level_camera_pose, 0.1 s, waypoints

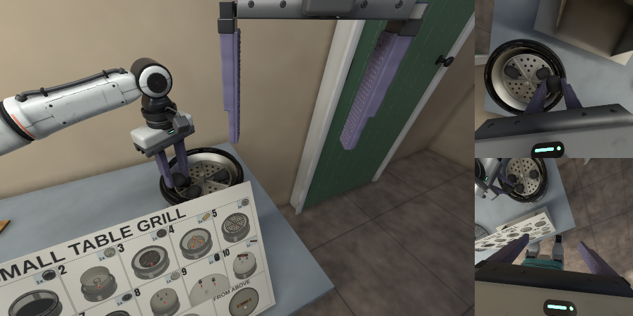R 66 134 210, 0 100 0, 99 0 -10, 128. L -161 380 381, -1 100 -1, -61 -1 -79, 37. Base. Camera 552, 0 63 77, 100 0 0
R517533303500600500599500490128 L460595345499600499439499421037 B500500500

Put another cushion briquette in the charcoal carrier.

R516533303500600500599500490128 L478601351500600500434500425029
